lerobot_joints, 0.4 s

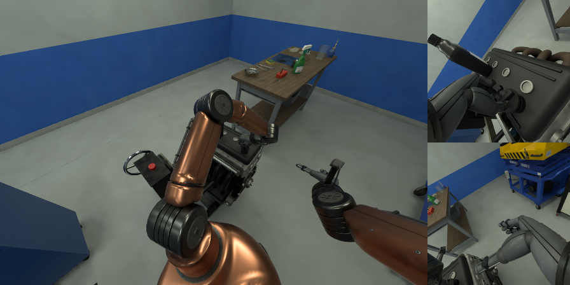R joints -48 15 -20 141 47 -31 48, 438 -1 1186, 53 72 -45, 63 -69 -35, 81, tips 13 -10 103, 18 89 104, 3 90 105, -11 90 102. L joints 21 51 26 94 94 -76 -42, 521 294 986, 0 0 -100, -5 -100 0, 10, tips 13 -27 105, 20 -51 106, 5 -50 106, -8 -34 55. Torso joints 219. Camera 35 55 1605, 46 46 -76, 71 -71 0
{"right_j1.pos": -48.2, "right_j2.pos": 15.1, "right_j3.pos": -20.0, "right_j4.pos": 141.0, "right_j5.pos": 46.9, "right_j6.pos": -31.2, "right_j7.pos": 48.3, "right_grip.pos": 100, "right_thumb_x.pos": 12.5, "right_thumb_y.pos": -10.3, "right_thumb_z.pos": 103.3, "right_index_x.pos": 17.8, "right_index_y.pos": 89.0, "right_index_z.pos": 104.3, "right_middle_x.pos": 3.3, "right_middle_y.pos": 89.6, "right_middle_z.pos": 105.3, "right_ring_x.pos": -10.6, "right_ring_y.pos": 89.9, "right_ring_z.pos": 102.2, "left_j1.pos": 20.9, "left_j2.pos": 51.3, "left_j3.pos": 25.7, "left_j4.pos": 94.3, "left_j5.pos": 93.8, "left_j6.pos": -76.2, "left_j7.pos": -41.5, "left_grip.pos": 13, "left_thumb_x.pos": 12.9, "left_thumb_y.pos": -27.3, "left_thumb_z.pos": 104.7, "left_index_x.pos": 19.9, "left_index_y.pos": -50.5, "left_index_z.pos": 106.2, "left_middle_x.pos": 5.2, "left_middle_y.pos": -49.5, "left_middle_z.pos": 105.6, "left_ring_x.pos": -8.3, "left_ring_y.pos": -33.6, "left_ring_z.pos": 55.2, "t1.pos": 218.6}

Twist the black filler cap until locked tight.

{"right_j1.pos": -48.3, "right_j2.pos": 15.1, "right_j3.pos": -20.1, "right_j4.pos": 141.0, "right_j5.pos": 46.9, "right_j6.pos": -31.1, "right_j7.pos": 48.3, "right_grip.pos": 100, "right_thumb_x.pos": 12.5, "right_thumb_y.pos": -10.3, "right_thumb_z.pos": 103.3, "right_index_x.pos": 17.8, "right_index_y.pos": 89.0, "right_index_z.pos": 104.3, "right_middle_x.pos": 3.3, "right_middle_y.pos": 89.6, "right_middle_z.pos": 105.3, "right_ring_x.pos": -10.6, "right_ring_y.pos": 89.9, "right_ring_z.pos": 102.2, "left_j1.pos": 21.0, "left_j2.pos": 51.2, "left_j3.pos": 25.7, "left_j4.pos": 94.4, "left_j5.pos": 94.1, "left_j6.pos": -76.1, "left_j7.pos": -41.8, "left_grip.pos": 0, "left_thumb_x.pos": 14.7, "left_thumb_y.pos": -46.4, "left_thumb_z.pos": 97.0, "left_index_x.pos": 18.1, "left_index_y.pos": -39.4, "left_index_z.pos": 102.6, "left_middle_x.pos": 4.7, "left_middle_y.pos": -40.8, "left_middle_z.pos": 101.5, "left_ring_x.pos": -8.2, "left_ring_y.pos": -33.6, "left_ring_z.pos": 54.2, "t1.pos": 218.6}
